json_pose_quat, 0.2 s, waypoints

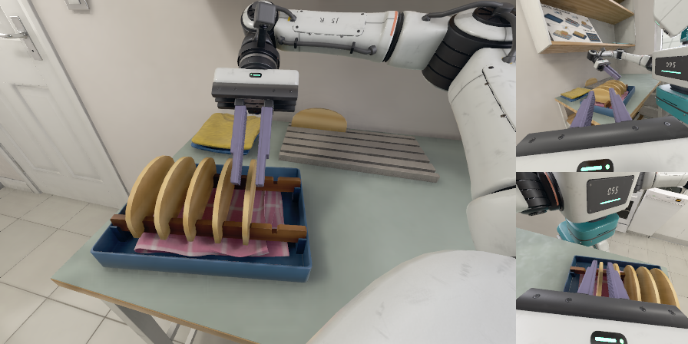R 344 -187 134, -56 52 -65, 68 73 1, 23. L 493 178 179, -13 -99 -1, -99 13 0, 35. Base. Head -37 38. Camera 139 -52 334, 63 -47 -61, -60 -80 0
{"right": {"position": [0.344, -0.187, 0.134], "rotation": [0.390, -0.329, -0.846, -0.155], "gripper": 0.023}, "left": {"position": [0.493, 0.178, 0.179], "rotation": [0.531, 0.468, -0.533, 0.464], "gripper": 0.035}, "base": [0.000, 0.000, 0.000], "head": [-0.644, 0.662]}

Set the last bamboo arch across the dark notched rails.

{"right": {"position": [0.330, -0.182, 0.149], "rotation": [0.401, -0.362, -0.819, -0.192]}, "left": {"position": [0.492, 0.178, 0.179], "rotation": [0.531, 0.468, -0.532, 0.465]}}
